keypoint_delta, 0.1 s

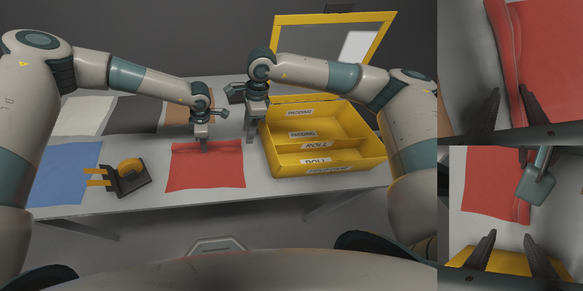R 110 495 404, 0 100 -9, -6 9 99, 56. L -61 593 421, 0 100 0, 6 0 -100, 41. Base. Head -6 54. Camera 1459, 0 82 58, 100 0 0

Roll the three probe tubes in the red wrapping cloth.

R500500500 L500500503499500496499500505 B500500500
